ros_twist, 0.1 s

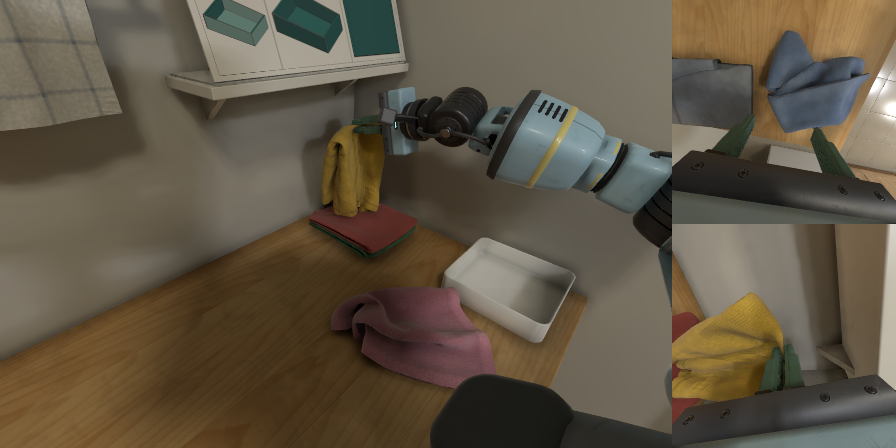R 637 -561 253, 97 1 -24, 24 -1 97, 5. L 415 450 205, 1 -1 -100, -100 0 -1, 78. Base. Head -45 32. Camera 209 -63 426, 60 -60 -53, -71 -71 0

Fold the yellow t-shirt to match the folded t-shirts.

right_twist: {linear: {x: 0.001, y: -0.002, z: -0.004}, angular: {x: 0.00, y: 0.00, z: 0.00}}
right_gripper: {position: 0.006}
left_twist: {linear: {x: 0.000, y: 0.000, z: 0.000}, angular: {x: 0.00, y: 0.00, z: 0.00}}
left_gripper: {position: 0.078}
cmd_vel: {linear: {x: 0.000, y: 0.000}, angular: {z: 0.00}}
head: {pan: 0.00, tilt: 0.00}
